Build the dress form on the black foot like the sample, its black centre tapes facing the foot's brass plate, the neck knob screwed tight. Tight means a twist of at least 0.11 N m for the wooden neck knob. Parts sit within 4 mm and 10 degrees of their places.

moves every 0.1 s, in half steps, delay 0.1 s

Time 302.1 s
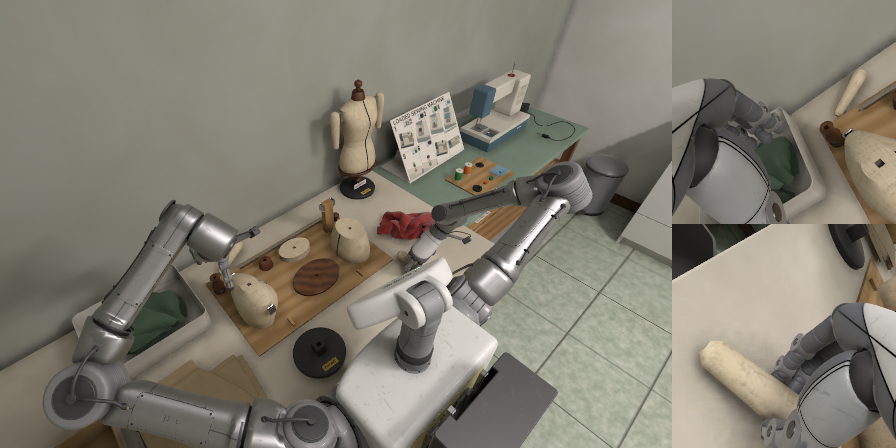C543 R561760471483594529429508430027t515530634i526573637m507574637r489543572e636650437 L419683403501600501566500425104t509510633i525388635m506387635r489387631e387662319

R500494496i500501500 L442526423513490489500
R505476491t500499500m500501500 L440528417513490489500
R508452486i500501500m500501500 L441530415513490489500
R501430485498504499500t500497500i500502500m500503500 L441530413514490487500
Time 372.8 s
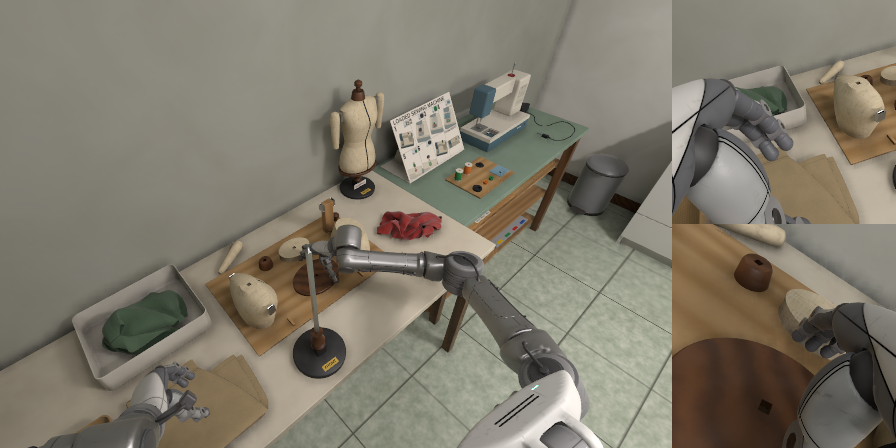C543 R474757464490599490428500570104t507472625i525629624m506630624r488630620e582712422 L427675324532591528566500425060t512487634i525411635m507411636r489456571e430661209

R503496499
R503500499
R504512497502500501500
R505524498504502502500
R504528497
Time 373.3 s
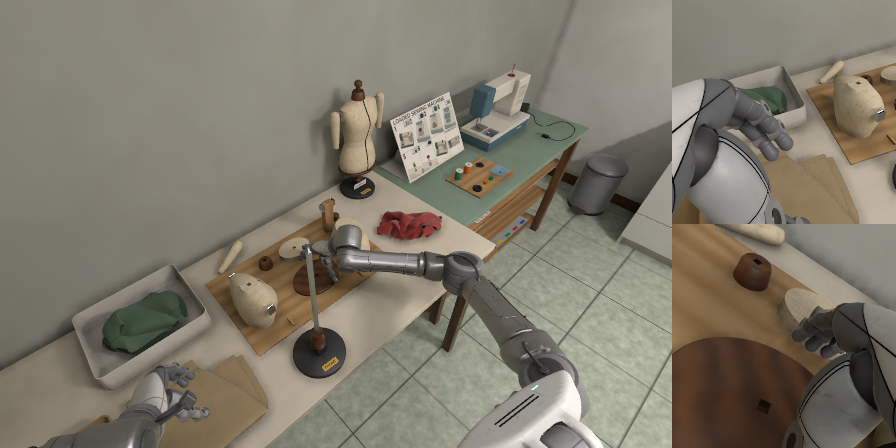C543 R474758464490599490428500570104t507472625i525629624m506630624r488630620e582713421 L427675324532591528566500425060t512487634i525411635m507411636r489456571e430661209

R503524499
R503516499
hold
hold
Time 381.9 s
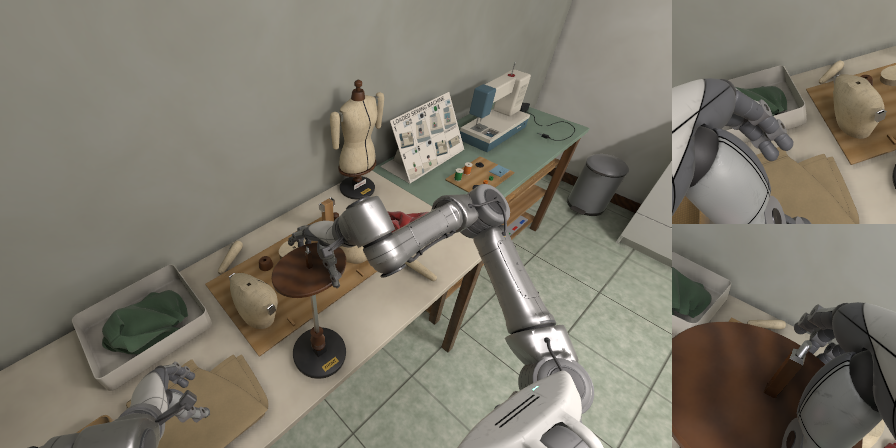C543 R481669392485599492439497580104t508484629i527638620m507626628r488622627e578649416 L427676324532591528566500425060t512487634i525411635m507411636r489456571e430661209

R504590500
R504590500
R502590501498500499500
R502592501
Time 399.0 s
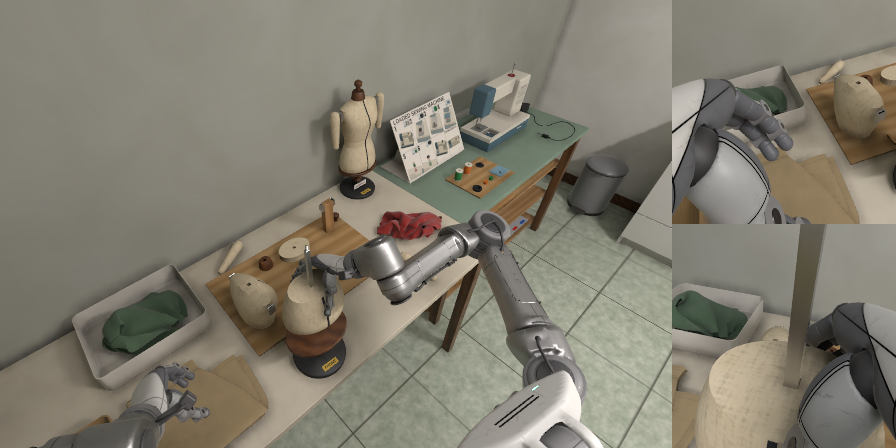C543 R476694391456586473439493579104t508486631i525607636m507609635r488608631e590678425 L427676324532591528566500425060t512487634i525411635m507411636r489456571e430660209

R504576500e505554503
R503560499e503544499
R503540499e500530500
R503526499e498522499
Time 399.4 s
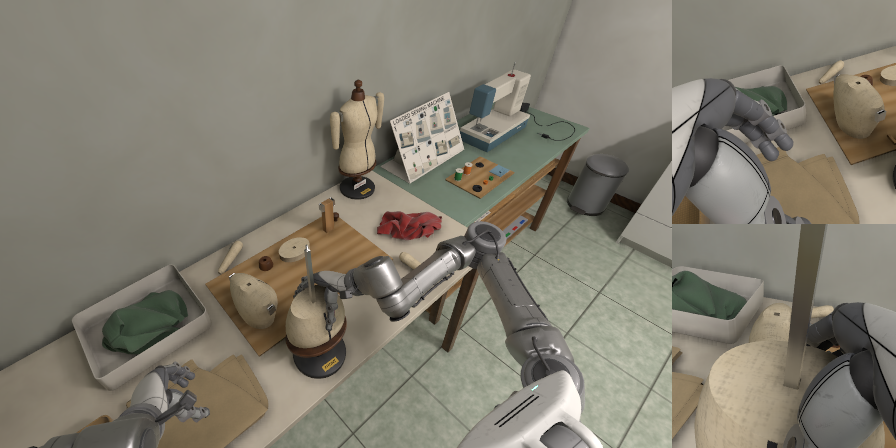C543 R476710391456586473439493579104t508486631i525607636m507609635r488608631e591689426 L427676324532591528566500425060t512487634i525411635m507411636r489456571e430660209

R504518500e498516499
R504514500e498514499
R504508500e498510499
hold
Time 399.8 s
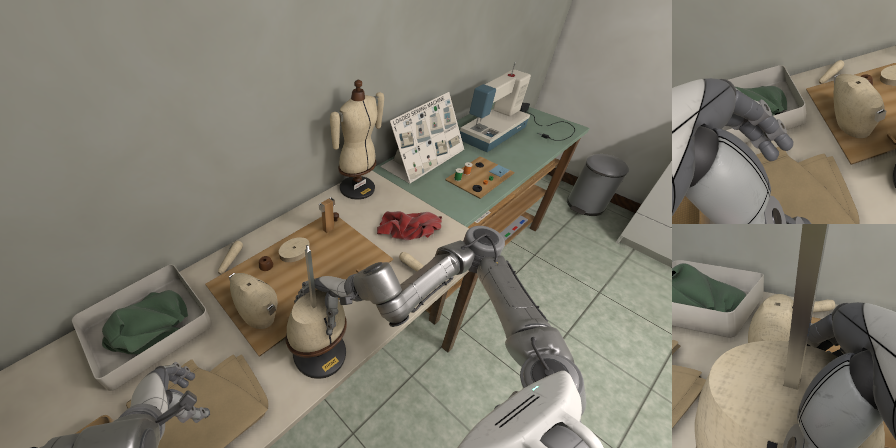C543 R476714391456586473439493579104t508486631i525607636m507609635r488608631e591693426 L427676324532591528566500425060t512487634i525411635m507411636r489456571e430660209

hold
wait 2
R502500501t501507501i500495501m500494500r500495501
Rt500502500i500498500m500498500r500498500
Rt500499500i500501500m500501500r500501500
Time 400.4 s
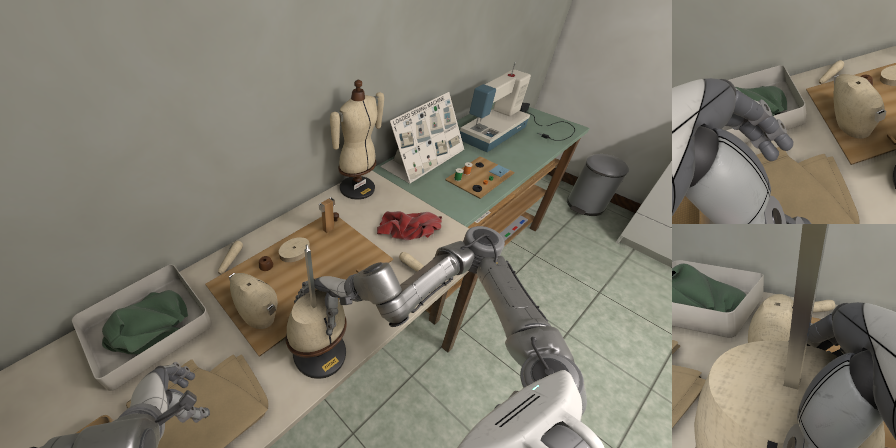C543 R476714391456586473439493579104t508485631i525607635m507609635r488608631e591693426 L427676324532591528566500425060t512487634i525411635m507411636r489456571e430660209

hold
Rt500500499i500501500m500501500r500501500
Ri500501500m500501500r500501500
Rt500498498i500503500m500503500r500503500
Rt499494497i500509497m500508497r500508499
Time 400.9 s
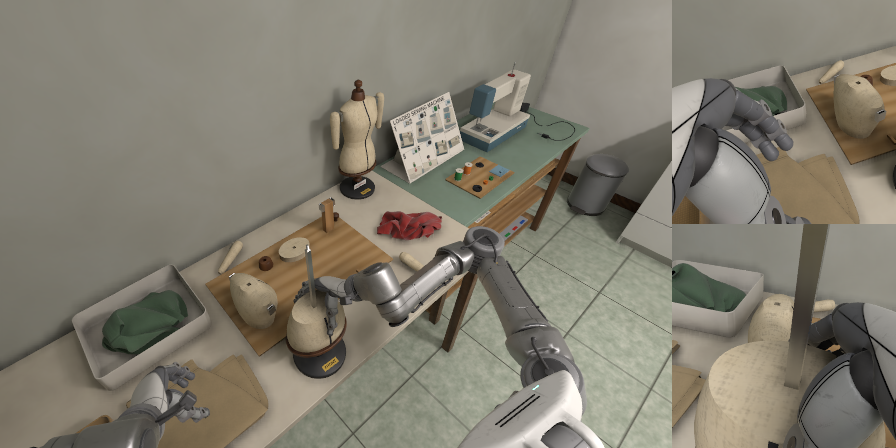C543 R476714391456586473439493579104t508483629i525610635m507611635r488610631e591693426 L427676324532591528566500425060t512487634i525411635m507411636r489456571e430660209

Rt499490496i499516492m500512494r500513495
Rt499490496i499519489m500512493r500513493
Rt499495498i500509494m500508495r500509494
Rt500498499i500501498
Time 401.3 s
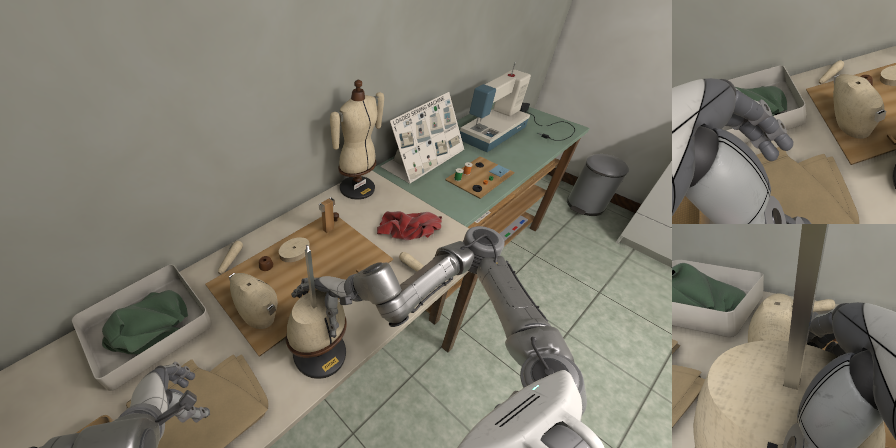C543 R476714391456586473439493579104t507473625i525629626m507625628r488624625e591693426 L427676324532591528566500425060t512487634i525411635m507411636r489456571e430660209

Rt500501500i500497501
Rt500502500
R506494501t500501500
R517480507
R526464514t500499500
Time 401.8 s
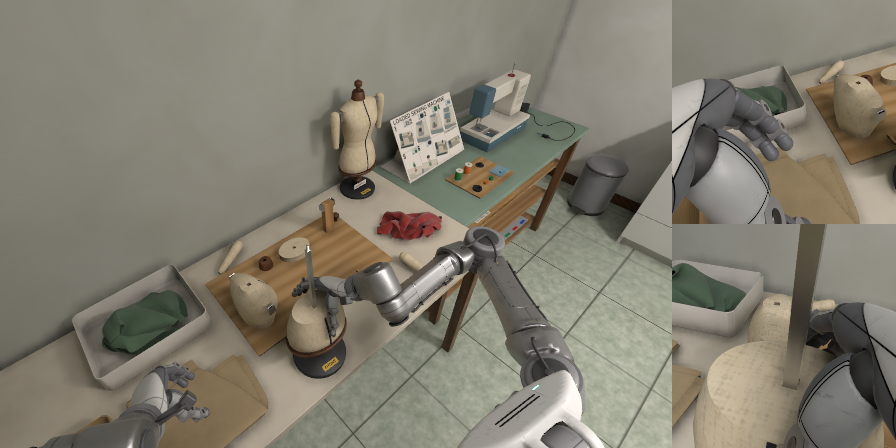C543 R476714391456586473439493579104t507476626i525626626m507627627r488627623e592693426 L427676324532591528566500425060t512487634i525411635m507411636r489456571e430660209

R536452522e542460502
R543446526
R547442530500502500500
R550448539501504498500
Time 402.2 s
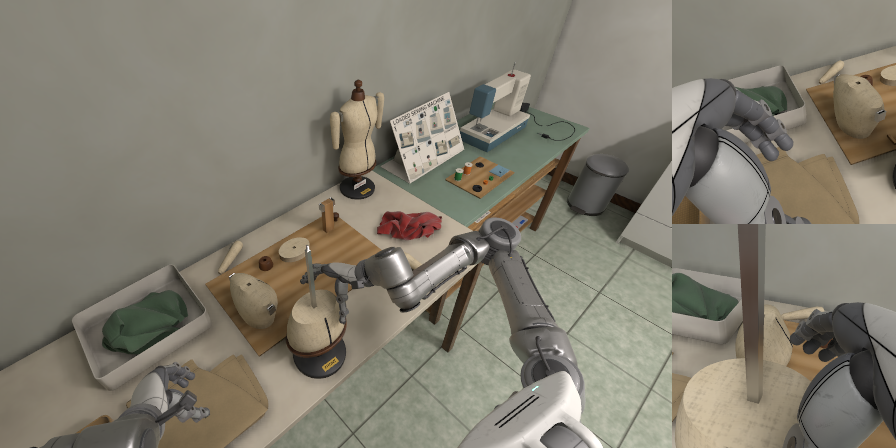C543 R483704396456586473439493579104t507475626i525626626m507627627r488627623e600686426 L427676324532591528566500425060t512487634i525411635m507411636r489456571e430661209

R554464550501508498500
R560482560502514496500
R561504568501518494500
R559520571502522492500e560490490
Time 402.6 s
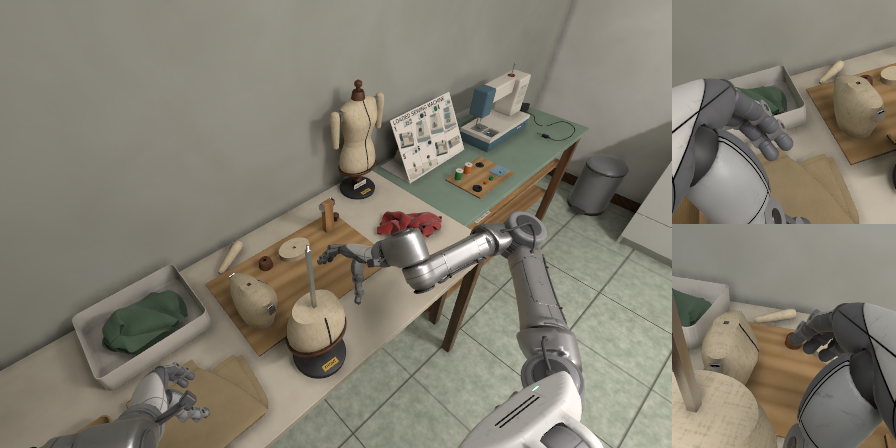C543 R495698407456587477445493583104t507475626i525626626m507627627r488627623e613679425 L427676324532591528566500425060t512487634i525411635m507411636r489456571e430661209

R556530572502522492500
R553528570501522494500
R548526563501520494500
R542520553501516494500
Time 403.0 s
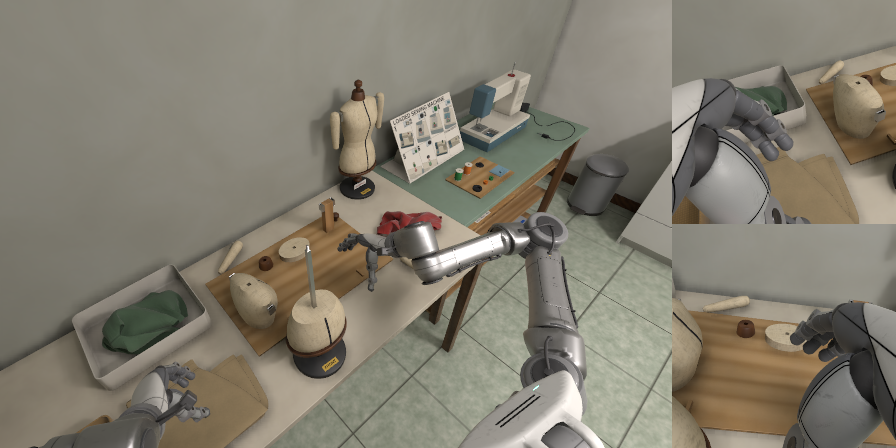C543 R506704422457589484458496590104t507475626i525626626m507627627r488627623e625678422 L427676324532591528566500425060t512487634i525411635m507411636r489456571e430660209

R532516541501514494500
R525512530500510496500
R514506517501506498500
R506502506
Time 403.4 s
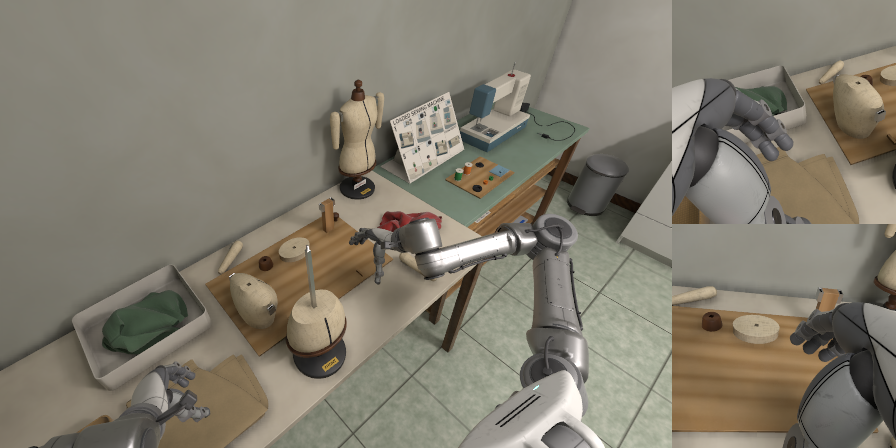C543 R512707430459590488465497594104t507475626i525626626m507627627r488627623e630678421 L427676324532591528566500425060t512487634i525411635m507411636r489456571e430660209

hold
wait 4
R501498498
hold
hold
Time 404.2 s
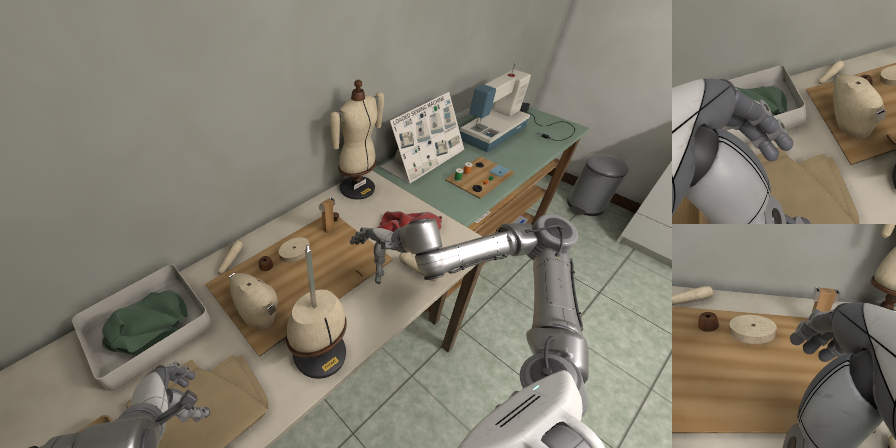C543 R512707431459591489466496594104t507475626i525626626m507627627r488627623e630679421 L427676324532591528566500425060t512487634i525411635m507411636r489456571e430660209

hold
B501498502
B503491509
B506481520
B510470531
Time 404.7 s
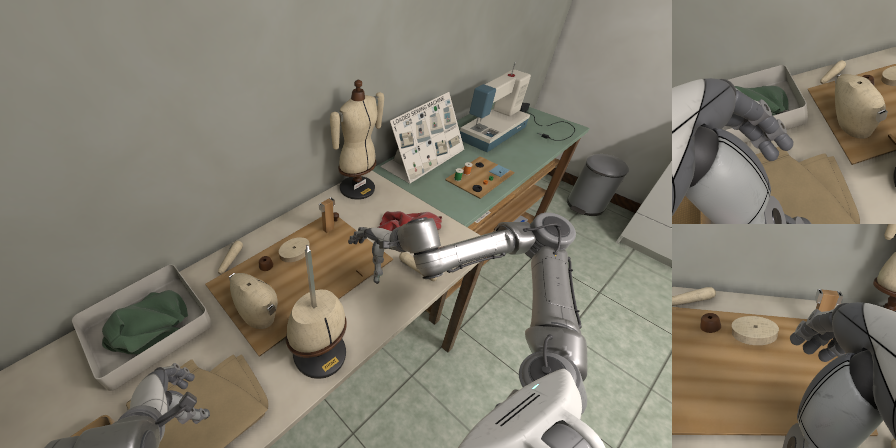C543 R510707431459591488464496593104t507475626i525626626m507627627r488627623e629679422 L427676323531591529568500426060t512487634i525411635m507411636r489456571e431660209

B514460541
B517452549
B519445556
B522440562
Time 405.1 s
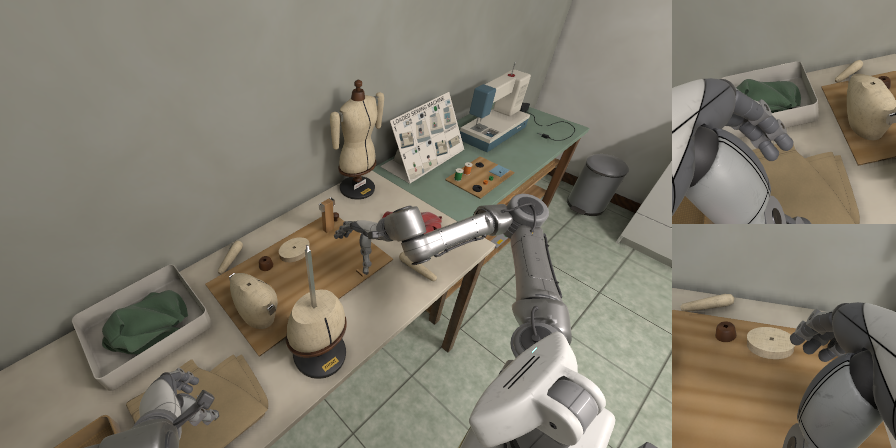C543 R500707439461591483453496588104t507475626i525626626m507627627r488627623e621679442 L432676322527591532576500435060t512487634i525411635m507411636r489456571e447660208

B524436567
B525434570
B525434570
B525434568
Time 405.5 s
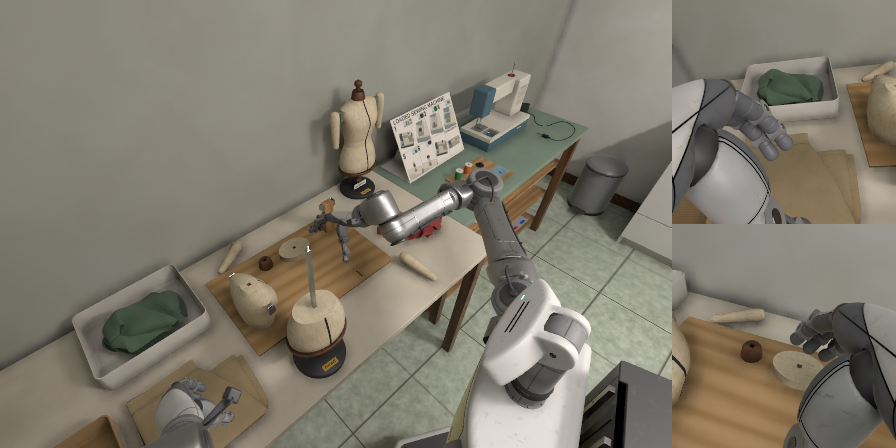C543 R483707448465591476437496578104t507475626i525626626m507627627r488627623e601679473 L438676320521591537587500451060t512487634i525411635m507411636r489456571e474660211

B524437565
B521442561
B519448555
B516455546
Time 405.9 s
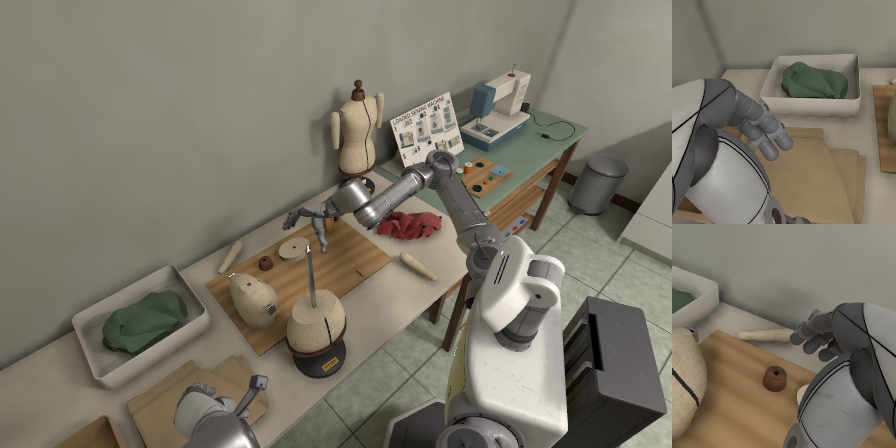C543 R465708454470590470424497565104t507475626i525626626m507627627r488627623e575679500 L444676320514591540595500468060t512487634i525411635m507411636r489456571e500660219

B513464537
B509474527
B505484517
hold
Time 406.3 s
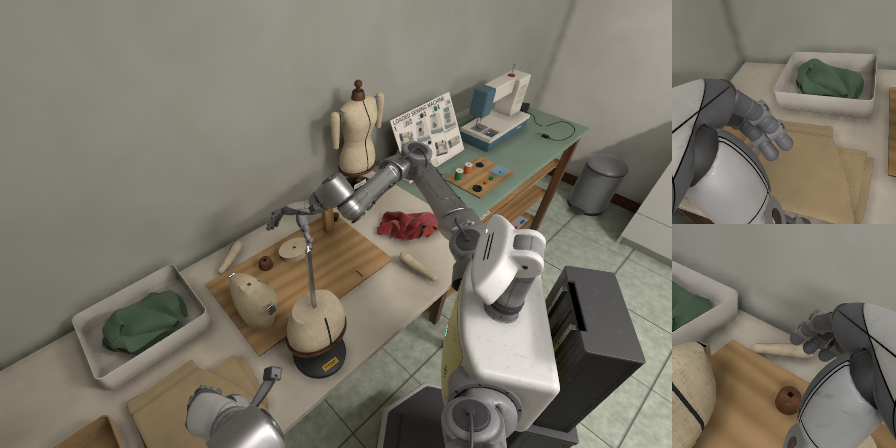C543 R454708455473590467418497557104t507475626i525626626m507627627r488627623e558679514 L447676320510591541597500477060t512487634i525411635m507411636r489456571e515660226

hold
hold
hold
hold
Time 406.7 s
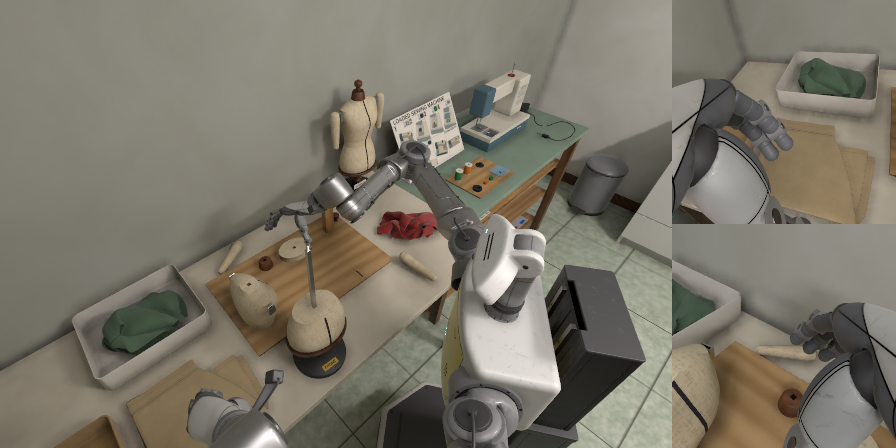C543 R454707454473591467418496557104t507475626i525626626m507627627r488627623e556679515 L447676319509591541597500478060t512487634i525411635m507411636r489456571e516660227

hold
hold
hold
R502514517501504498500i500499501m500498501r500499501
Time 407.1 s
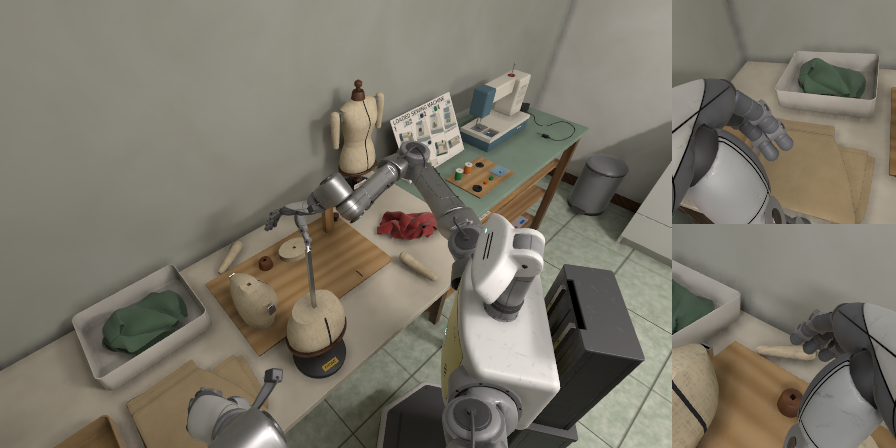C543 R454707455473591467418496557104t507475626i525626626m507627627r488627623e556679515 L447676319510591541597500477060t512487634i525411635m507411636r489456571e516660227

R501534539501510498500t501504501i500495503m500495503r500496503
R500552559504514497500t501507503i500492505m500492505r500492505
R501558569505516496500t501510505i500490506m500490506r500490506
R502564572505518496500t501510505i500490506m500489505r500489505
